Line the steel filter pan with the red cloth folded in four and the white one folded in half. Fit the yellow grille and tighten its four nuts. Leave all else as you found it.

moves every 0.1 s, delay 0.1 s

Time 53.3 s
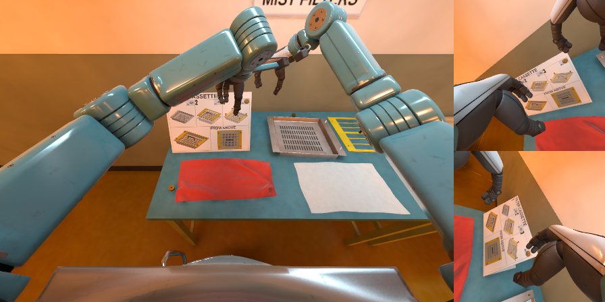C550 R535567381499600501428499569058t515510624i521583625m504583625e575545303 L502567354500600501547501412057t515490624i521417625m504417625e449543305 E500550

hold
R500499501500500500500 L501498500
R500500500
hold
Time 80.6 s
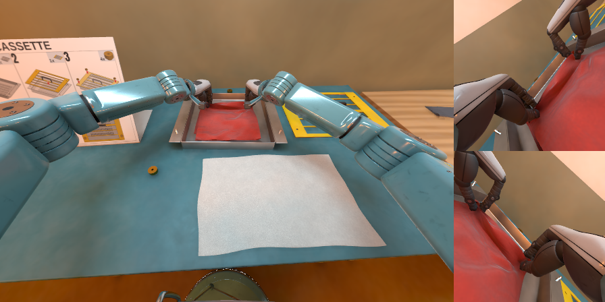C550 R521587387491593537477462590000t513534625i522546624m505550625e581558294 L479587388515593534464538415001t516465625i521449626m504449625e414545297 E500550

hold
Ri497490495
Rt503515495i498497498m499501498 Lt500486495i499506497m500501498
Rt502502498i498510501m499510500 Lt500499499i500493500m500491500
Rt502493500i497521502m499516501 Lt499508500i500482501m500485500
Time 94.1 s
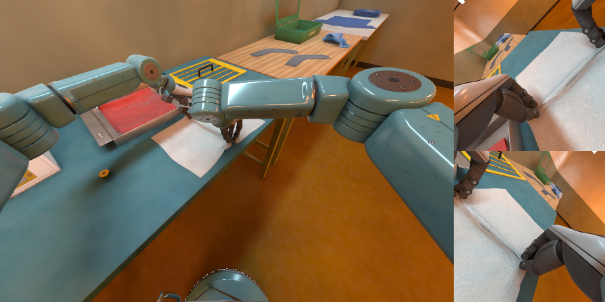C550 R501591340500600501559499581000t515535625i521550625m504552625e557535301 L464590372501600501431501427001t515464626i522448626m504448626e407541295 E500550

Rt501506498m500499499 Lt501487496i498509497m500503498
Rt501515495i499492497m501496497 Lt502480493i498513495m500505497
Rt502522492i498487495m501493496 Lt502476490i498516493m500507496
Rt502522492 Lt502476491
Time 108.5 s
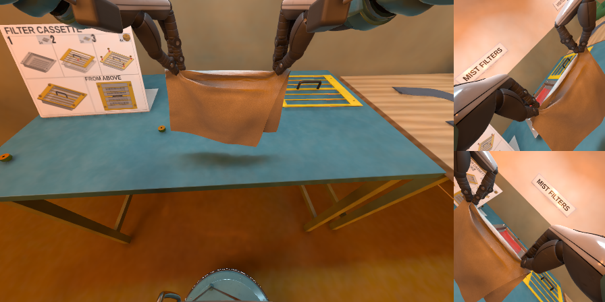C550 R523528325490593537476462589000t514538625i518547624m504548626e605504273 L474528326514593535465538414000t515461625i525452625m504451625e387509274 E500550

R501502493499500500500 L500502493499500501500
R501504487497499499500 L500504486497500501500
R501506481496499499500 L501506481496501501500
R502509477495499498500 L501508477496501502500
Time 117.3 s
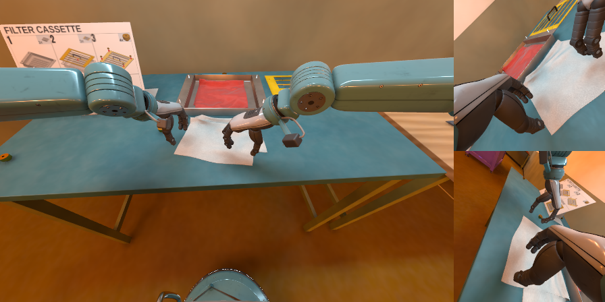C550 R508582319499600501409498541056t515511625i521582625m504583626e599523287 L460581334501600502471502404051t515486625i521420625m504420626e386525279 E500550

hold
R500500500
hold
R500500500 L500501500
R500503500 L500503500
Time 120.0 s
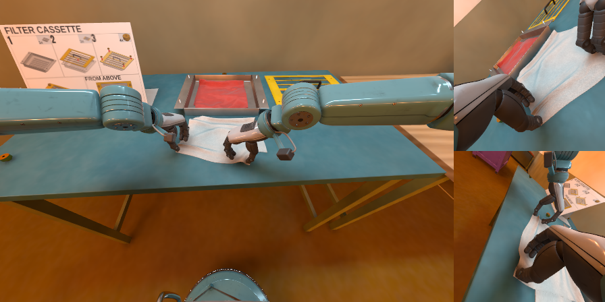C550 R508591319499600501408499539034t515519625i521568626m504568626e598528288 L460591334501600501471501404031t515478624i521432625m504432625e387529281 E500550

Rt501506500i500493500m500494500 Lt500496500i500505500m500504500
Rt501506500i500492500m500494500 Li500505500m500504501
Rt500506500i500491499m500494500 Lt499496501i500506500m500504501
Rt500506500i500490499m500494500 Li500506500m500505500
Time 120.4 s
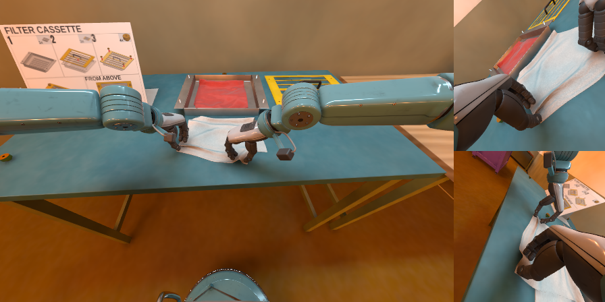C550 R507590319499600501408498539022t515525625i521564627m504560626e598528288 L460590334501600501471501404022t516474624i521438626m504437625e387529281 E500550

R502503500t500506500i500496499m500494500 Lt499496500i500506500m500505500
Rt500506500m500494500 Lt499494500i500506500m500505500
R502503500499500499500t500506499m500494499 Lt499494500i500506500m500505500
Rt500506499m500494499 Lt499494500i500507500m500505500
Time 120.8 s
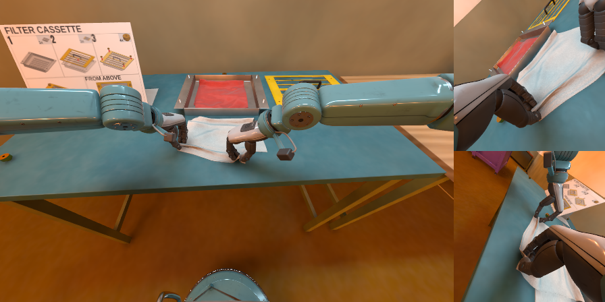C550 R507590319499600501408498539011t515532625i521562627m504553626e598528288 L460590334501600501471501404010t517470625i521444626m504444626e387529281 E500550

Rt500506500m500494500 Lt498494500i500507499m500505500
Rm500496500 Lt498493500i500507498m500505500
Rt500504500 Lt498493499m500506499
Rt500506500 Lt498496499i499502499m500501500
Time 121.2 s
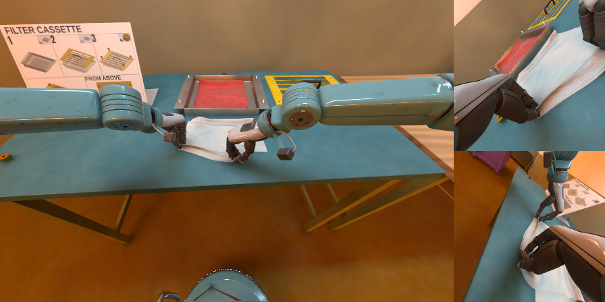C550 R507590319499600501408499539003t515537625i521561626m504548626e598528288 L460590334501600501471501404000t517465626i522450626m504450626e387529281 E500550

Rt500507500 Lt499489497i499508497m500503499
Lt500482494i498513495m500504498
Rt500510497i499492498m501495498 Lt501478492i498516493m501506497
Rt501517493i499486496m501493496
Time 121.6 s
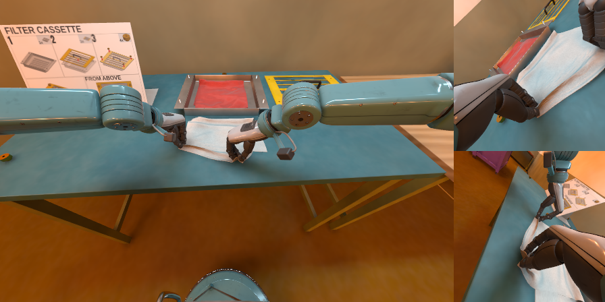C550 R508590319499600501408499539002t515539626i521561626m503549627e598528288 L460590334501600501471501404000t517463625i522449626m504454624e387529281 E500550

Rt502522490i499483494m501491495
Lt502479492
hold
Rt501521492
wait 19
L498502501
R502501501 L498500502
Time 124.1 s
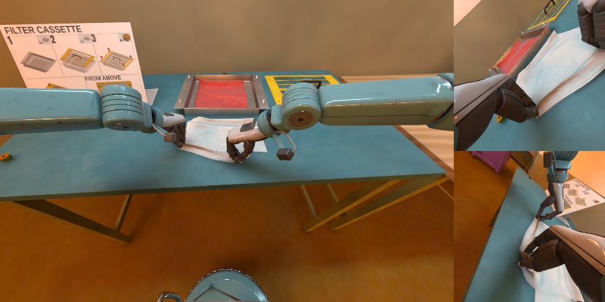C550 R507590319499600501408499539000t516540625i521558626m503549626e598528288 L461590334501600501471501404000t515462625i518449626m505457622e387529281 E500550

R502497502 L499497503
R502492504e499493499 L500491503
R502486505 L501486504
R502482507500501501500 L503482506501501500500
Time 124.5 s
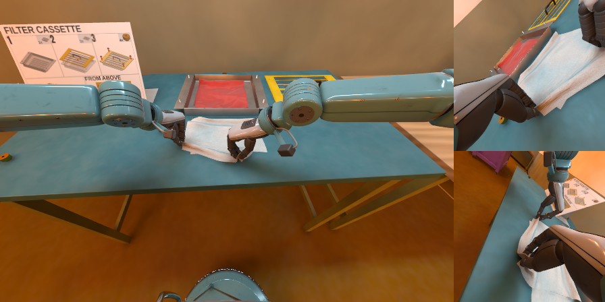C550 R508588320499600500408499539000t516540625i521557626m503549627e598527288 L460588335500600501471501404000t515462625i518449626m505457622e387529281 E500550

R503480511501503502500 L504481509502501500500
R505479514501504502500 L505480511502501499500e505489502
R505479516501505502500 L505480511503501499500e505490502
R505479517502506503500 L505481511504501499500e503492501
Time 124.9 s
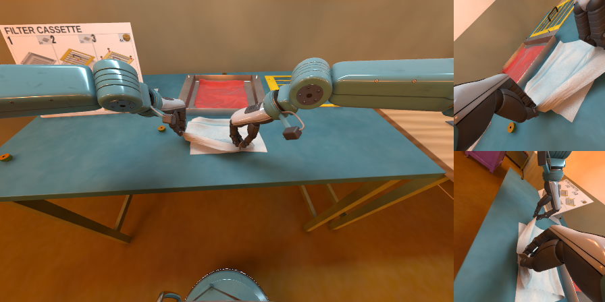C550 R509580325497600502410496543000t516540625i521556626m503550627e599524287 L462580339501600503470503405000t514462625i518449626m505457622e388525281 E500550

R505480518502506504500 L506482511504501499500
R505482516502505503500 L506483511503501499500
R505485514501505502500 L505486509503501499500
R503489510501504502500 L503490506502501499500
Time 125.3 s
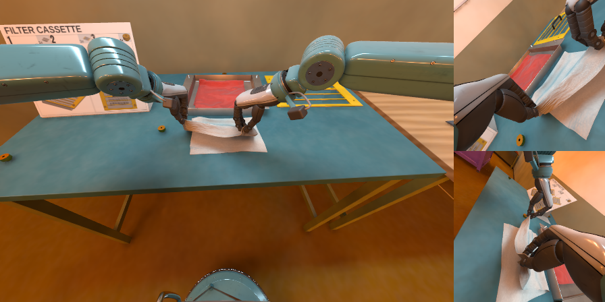C550 R511571332493600505414491550000t516540625i521556625m503550627e600522286 L465572344503600508469509405000t514462625i517449626m505457622e390522282 E500550

R502493506 L502494504
R501496502 L501497502
R500499501
hold
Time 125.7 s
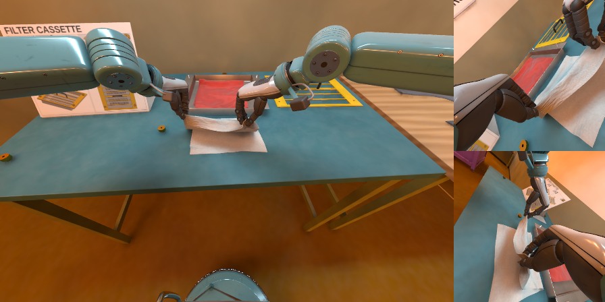C550 R512568334491599506415490552000t516540625i521556625m503550627e601521285 L465570345503600509468510406000t514462625i517449626m505457622e391521283 E500550

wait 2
R501495502500501501500 L501496501501500500500
R502488505501501501500e500493498 L502490502
R504478510501501502500 L503480504502499499500
R504469514502501503500 L504472506503499499500
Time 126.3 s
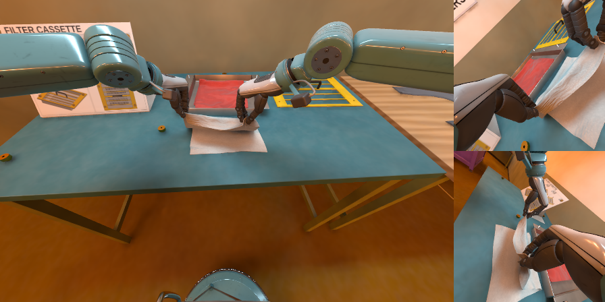C550 R513566335491599506416489553000t516540625i521556625m503550627e601520285 L466568346503599510468511406000t515462625i517449626m505457622e391520283 E500550

R506461518502502503500 L504465507504499499500e505484499
R507456520502502503500 L505460508505499499500e507482498
R507453520503502504500 L506458508505499499500e507484499
R507454521503502504500 L506460508504499499500e509485500
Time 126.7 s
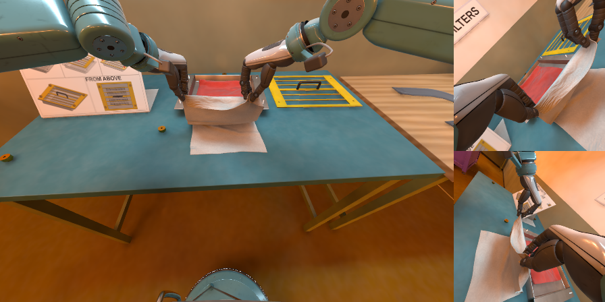C550 R515550343486599509418483554000t516540625i521556625m503550627e599517285 L468553349505599516470517406000t514462625i517449626m505457622e394514282 E500550

R506452518503502504500 L505457507504498498500e509482498
R506453513503503504500 L505456503505498498500
R505452506503503504500 L503454500505499499500
R503451499503503503500e494480494 L502453495505500499500
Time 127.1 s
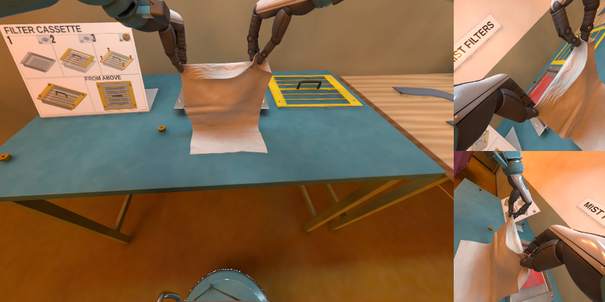C550 R517530350481597514421476556000t516540625i521556625m503550627e596511285 L470535352507597522473523407000t514462625i517449626m505457622e397507282 E500550

R501450493503503503500e495477491 L500452491505499499500
R500450489503503504500e495479492 L500450489505499498500
R501450489503503504500e495481491 L500451488504500499500
R501451489503503504500e493479491 L500452488504500499500
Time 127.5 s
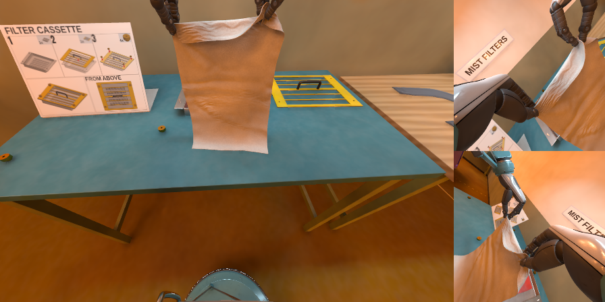C550 R518509348476595519424470558000t516540625i521556625m503550627e594503282 L471514349509595529474531408000t514462625i517449626m505457622e399500278 E500550

R500455489503503503500e492480491 L500455489504499499500
R499461490502502503500e491484493 L500462491504499499500
R500473494502501502500e493489495 L500473494
R500484497501501501500 L500483497501500499500
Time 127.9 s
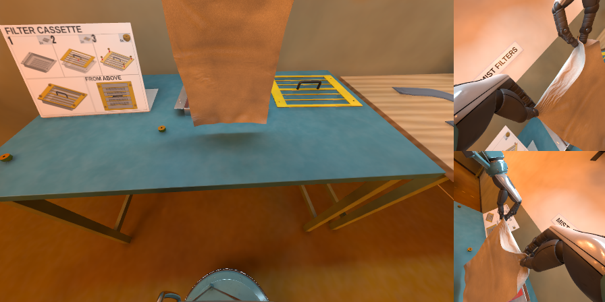C550 R518489344472593523428464560000t516540625i521556625m503550627e590495278 L471495344510593535475536410000t514462625i517449626m505457622e402492275 E500550

R500493498
R500497499 L500498499501500500500
hold
hold
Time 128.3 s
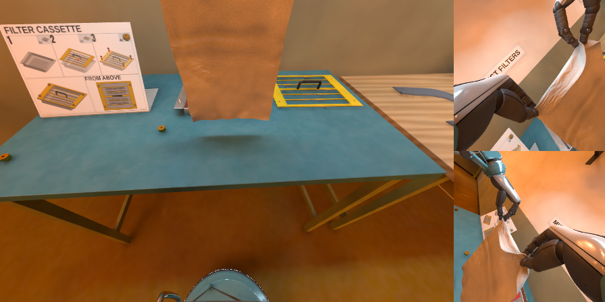C550 R518484343472593524429463560000t516540625i521556625m503550627e589493277 L471491343510593536475537411000t514462625i517449626m505457622e403491274 E500550

hold
hold
hold
B502500500
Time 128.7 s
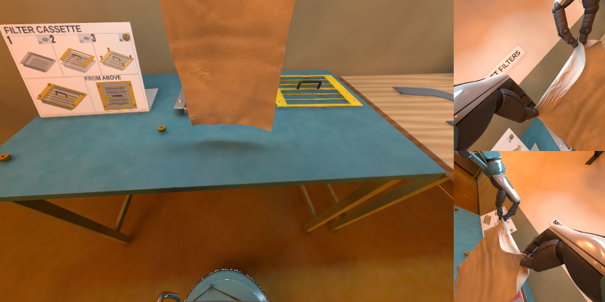C550 R518485343472593524429463560000t516540625i521556625m503550627e589493277 L471491343510593536475538411000t514462625i517449626m505457622e403491274 E500550

B511501500
B524503500
B538505500
B549506500
